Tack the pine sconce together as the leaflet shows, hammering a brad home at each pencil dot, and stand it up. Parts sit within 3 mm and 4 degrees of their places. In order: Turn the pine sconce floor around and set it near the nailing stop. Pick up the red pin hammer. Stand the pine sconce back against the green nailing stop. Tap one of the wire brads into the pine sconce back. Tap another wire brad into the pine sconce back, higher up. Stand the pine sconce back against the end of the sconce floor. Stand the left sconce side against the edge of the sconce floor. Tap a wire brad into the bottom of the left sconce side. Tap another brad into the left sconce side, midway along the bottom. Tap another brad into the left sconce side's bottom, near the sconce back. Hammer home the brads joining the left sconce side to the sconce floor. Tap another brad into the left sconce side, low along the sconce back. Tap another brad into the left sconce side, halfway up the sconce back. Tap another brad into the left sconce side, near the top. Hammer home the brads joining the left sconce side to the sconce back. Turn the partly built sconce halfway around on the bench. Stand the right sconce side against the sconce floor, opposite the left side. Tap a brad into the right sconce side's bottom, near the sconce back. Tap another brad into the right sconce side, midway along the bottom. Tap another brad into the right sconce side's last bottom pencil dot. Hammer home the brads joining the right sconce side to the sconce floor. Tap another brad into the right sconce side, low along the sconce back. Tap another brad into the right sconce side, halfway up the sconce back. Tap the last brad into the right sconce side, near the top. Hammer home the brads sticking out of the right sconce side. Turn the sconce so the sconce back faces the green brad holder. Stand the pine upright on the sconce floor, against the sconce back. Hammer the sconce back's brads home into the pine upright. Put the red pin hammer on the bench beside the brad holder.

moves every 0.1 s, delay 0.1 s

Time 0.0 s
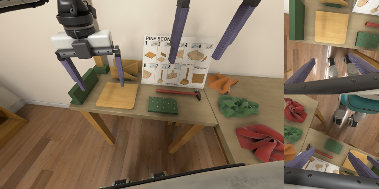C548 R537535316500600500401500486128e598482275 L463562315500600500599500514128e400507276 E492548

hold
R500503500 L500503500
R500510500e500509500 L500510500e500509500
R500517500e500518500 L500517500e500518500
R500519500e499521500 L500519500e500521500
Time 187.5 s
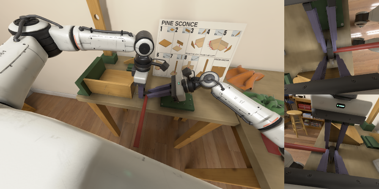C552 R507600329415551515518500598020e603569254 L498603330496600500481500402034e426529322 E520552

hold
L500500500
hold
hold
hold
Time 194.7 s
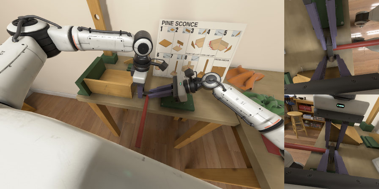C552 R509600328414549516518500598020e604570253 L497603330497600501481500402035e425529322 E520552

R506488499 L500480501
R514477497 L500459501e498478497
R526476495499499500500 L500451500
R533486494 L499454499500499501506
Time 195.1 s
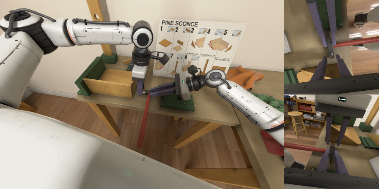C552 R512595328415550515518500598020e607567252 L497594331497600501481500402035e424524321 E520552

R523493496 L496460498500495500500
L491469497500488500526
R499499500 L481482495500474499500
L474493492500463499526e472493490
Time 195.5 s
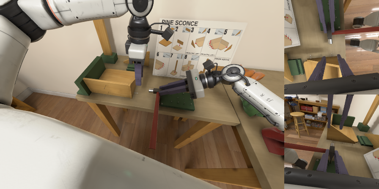C552 R521591326415550514517500599020e611564249 L495576330497600501491501400054e423516320 E520552

L470498491501459499500
L470498491501458499519
L470499491500458498500
R500500500 L470500491500458499518
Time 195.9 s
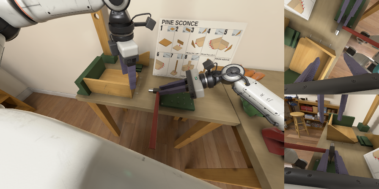C552 R521591326415550514517500599020e611564249 L483574326499600501549502413100e409515315 E520552

L470499491500457499500e471500483
L471500491500459499510e473500482
L477506493500467499500
L484512496500477500500
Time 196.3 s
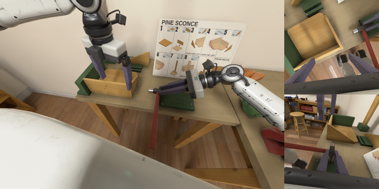C552 R521591326415550514517500599020e611565249 L469574322501600502592500460128e396516307 E520552

L492509498500488500500
L497503499500496500500
hold
hold
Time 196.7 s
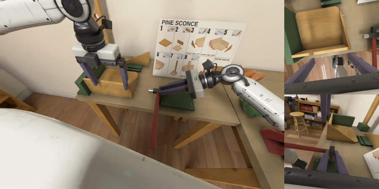C552 R521591326415550514517500599020e611565249 L465577321501600503598500482128e391518304 E520552

L500520501
L500541501
L500546500
L501540500
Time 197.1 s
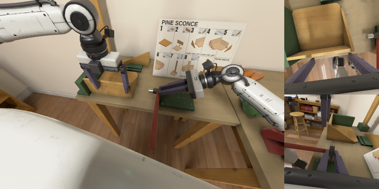C552 R521591326415550514517500599020e611565249 L465586321500600502598500482128e391522304 E520552

L501533501e501508502
L501526502
L501514505
L501505506
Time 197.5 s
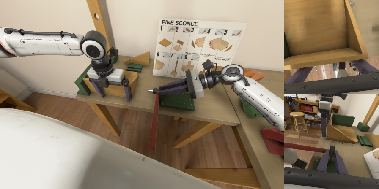C552 R521591326415550514517500599020e611565249 L465601322500600502598500481128e391526306 E520552

L501500506
L501499504
L501500503
L501500503
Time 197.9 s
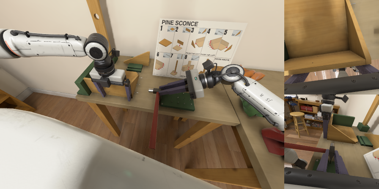C552 R521591326415550514517500599020e611565249 L466603324501600502598500481128e392527306 E520552

L500500503
hold
hold
hold
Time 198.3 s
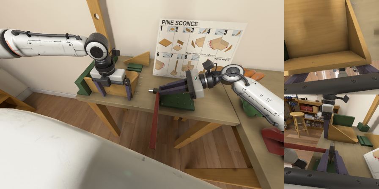C552 R521591326415550514517500599020e611565249 L466603325501600502598500482128e392527307 E520552

L499496495
L498489491
L498473492
L499458496
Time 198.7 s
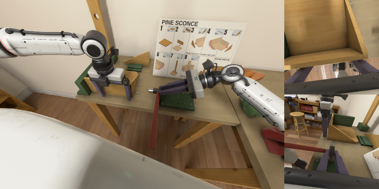C552 R521591326415550514517500599020e611565249 L465599322501600503598500481128e391526306 E520552

L500450499
L502451501499500500481e504480499
L509462508
L519474516499500501460
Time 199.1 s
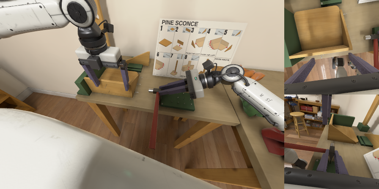C552 R521591326415550514517500599020e611565249 L466578323501600503598499482128e391519304 E520552

L532489519499500501460
L542501518498500500460
L539510514499500500460
L529513511500500500460
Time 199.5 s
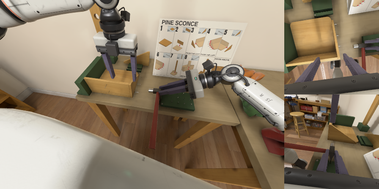C552 R521591326415550514517500599020e611565249 L481574330500600500598500481088e405514312 E520552

L515509506500500500460
L504504502500500499460
L500501500501500499461
hold
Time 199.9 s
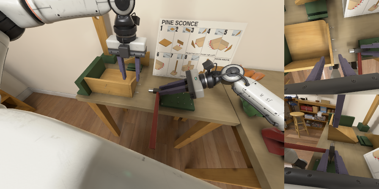C552 R521591326415550514517500599020e611565249 L486578333500600499598500482041e413515316 E520552

hold
hold
L500509500
L500519500
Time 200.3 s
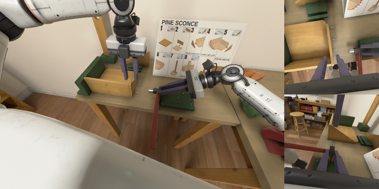C552 R521591326415550514517500599020e611565249 L486578333500600500598500482035e413515316 E520552

L500522500e499506501
L500520500e500505501
L500512500e500504501
hold
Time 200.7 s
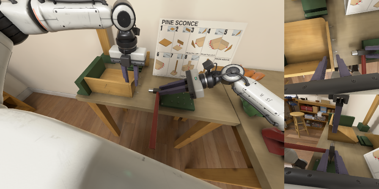C552 R521591326415550514517500599020e611565249 L486587333500600500598500481035e413518317 E520552

hold
L500500499500500500465
hold
hold
hold
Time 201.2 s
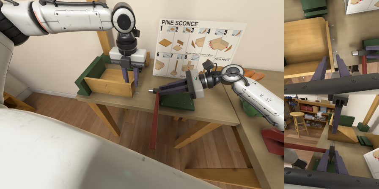C552 R521591326415550514517500599020e611565249 L486587332500600500598500481024e412518317 E520552

hold
hold
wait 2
R509499504499501501500
R515499511499502501500
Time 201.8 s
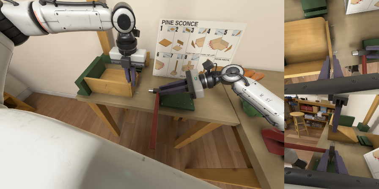C552 R521591326415550514517500599020e611565249 L486587332500600500598500482010e413518317 E520552

R508500527
R497500542
R491499548
R492499545
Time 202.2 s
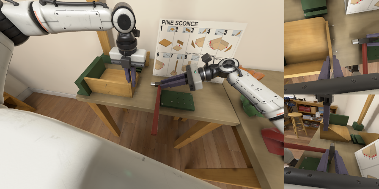C552 R523591340414550515517501598020e605564256 L486587332500600500598500482010e413518317 E520552

R495499528
hold
hold
hold
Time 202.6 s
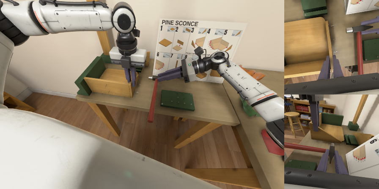C552 R522591350415550516519500598020e595560266 L486587332500600500598500482010e413518317 E520552

R500512500
R500523500
R499520500
R499512500500500500510
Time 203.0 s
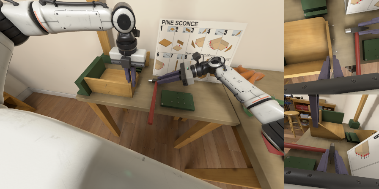C552 R522598350415550516518501598020e594563266 L486587332500600500598500482010e412518317 E520552

R500505500
hold
hold
hold
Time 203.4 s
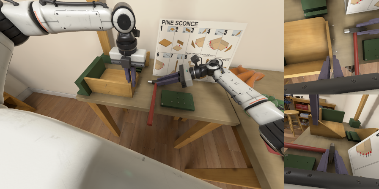C552 R521599350415550516518500598026e593564265 L486587332500600500598500482010e413518317 E520552

hold
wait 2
R503499499
R505498499
R506500500
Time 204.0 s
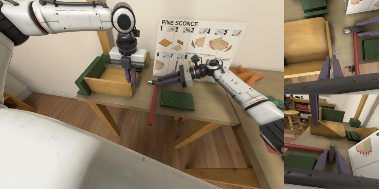C552 R522599350415550516518500598030e593564265 L486587332500600500598500482010e413518317 E520552

R504504500
R500505500
R496503501
R495502501
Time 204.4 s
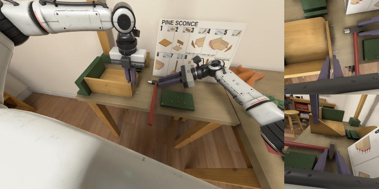C552 R523600350415550516518500598030e593564265 L486587332500600500598500482010e412518317 E520552

R495501501
hold
hold
R500500500500500500470
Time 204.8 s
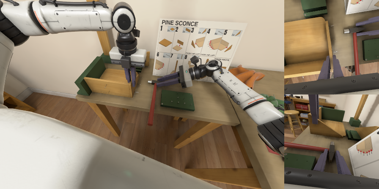C552 R522601350415550516518500598030e592564266 L486587332500600500598500482010e413518317 E520552

hold
hold
hold
hold
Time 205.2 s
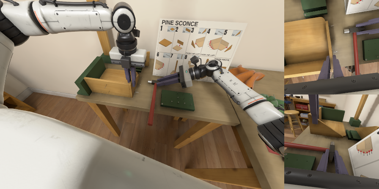C552 R522601350415550516518500598020e592564266 L486587332500600500598500482010e413518317 E520552

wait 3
R500498500
R500494500
R500488500
R500485500
R500489500
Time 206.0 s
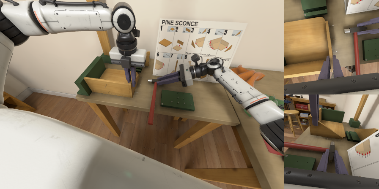C552 R522598350415550516518500598020e593563266 L486587332500600500598500482010e413518317 E520552

hold
hold
hold
R509496489499501501500 L499502501
R516496480 L498503501
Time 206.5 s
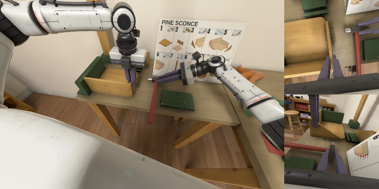C552 R522596350415550516518500598020e594562266 L486587332500600500598500482010e413518317 E520552

R515508484
R507520491 L497504500
R502515496
R492505500
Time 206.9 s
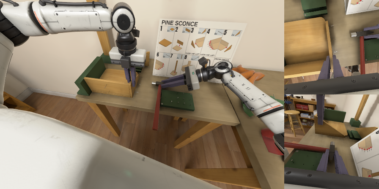C552 R527599344415550517519500598020e600566259 L486587333501600500598499482010e412518317 E520552

R447500506
R413500508
R464499502
R531499496 L498504500
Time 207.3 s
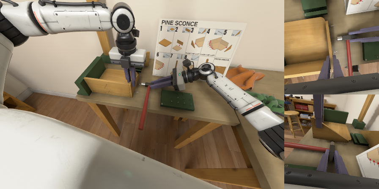C552 R509601346415551517520500598021e592567264 L486587333500600500598500482010e412518317 E520552

R551502497 L498503500
R548500496
R525499498
R508499499
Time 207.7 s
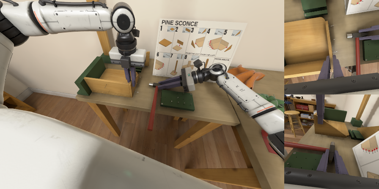C552 R525601344415549516519500598020e599567260 L486587333500600500598500482010e412518317 E520552

hold
R500500500
R491500501
R445500506500499500500
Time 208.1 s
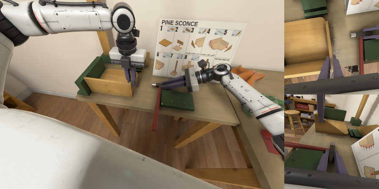C552 R527601344415550517519500598020e600566259 L486587333500600500598500482010e412518317 E520552

R410500509500498500500e461500528
R461500503
R530500497
R552502497
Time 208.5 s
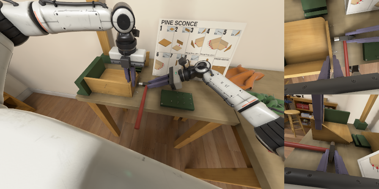C552 R508600346415551515517500599020e592566266 L486587333500600500598500482010e412518317 E520552

R552500496
R529500497
hold
hold
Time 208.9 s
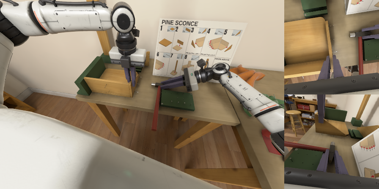C552 R527600344414549515517500598020e599565260 L486587333500600500598500482010e412518317 E520552

hold
R445500506
R403500509
R453500502
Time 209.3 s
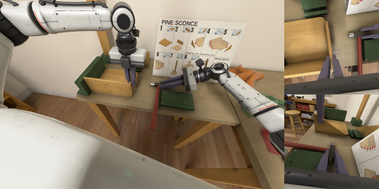C552 R518601345414549515517500598020e595566263 L486587333500600500598500482010e411518317 E520552

R500500500499500500500 L500500500500500500500
hold
hold
hold
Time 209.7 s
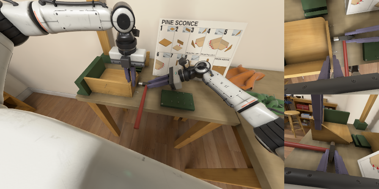C552 R508600346415551515517501598020e591566266 L486587333500600500598500482010e412518317 E520552

hold
R505500500
R536500497500500501500 L498502500
R565500494 L497503500500501500500
R550500495 L497504500
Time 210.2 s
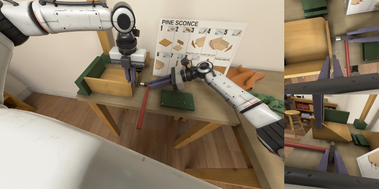C552 R514601345415550515517500598020e594566264 L487587333501600500598499482010e413518317 E520552

R516500498
hold
R500500500500500500500
hold
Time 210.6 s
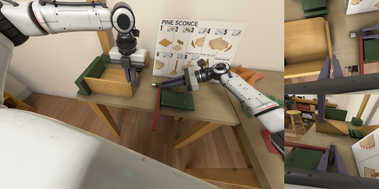C552 R527601344415550515517500599020e599565261 L486587333501600500598499482010e412518317 E520552

R491500501
R444500506
R407500510500499500500
R456500503
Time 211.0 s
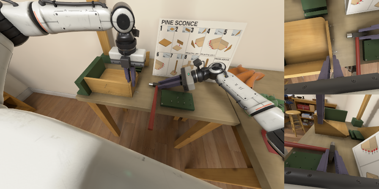C552 R517601345414550515517500599020e594566263 L486587333500600500598500482010e411519317 E520552

R500500500499500500500 L500500500500500500500
L500500501
hold
hold
